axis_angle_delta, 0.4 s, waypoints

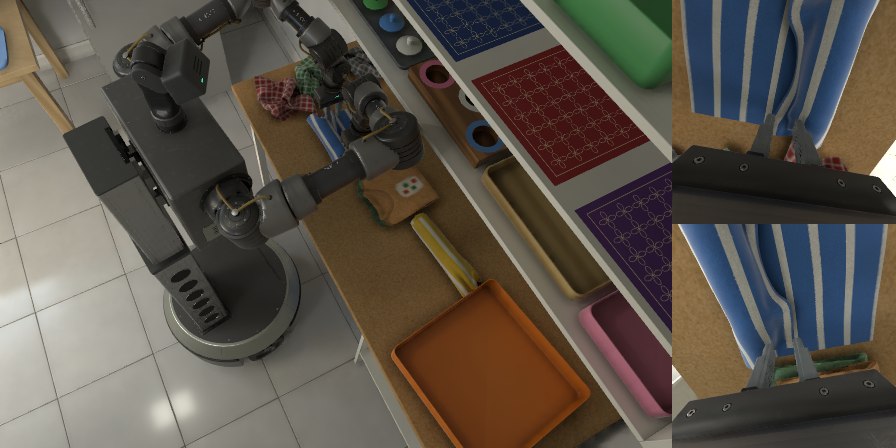R 512 -107 901, -1 0 -100, 99 -14 -1, 26. L 534 63 902, 0 0 -100, -99 15 0, 26. Base. Camera -63 -752 2175, 27 35 -90, 82 -57 2

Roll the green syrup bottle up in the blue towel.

right position: -0.9 0.2 2.8; rotation: -0.06 -0.98 0.21 0.1; gripper: 2.9
left position: -1.0 0.1 2.7; rotation: 0.42 0.22 0.88 0.4; gripper: 2.9
base: 0.0 0.0 0.0
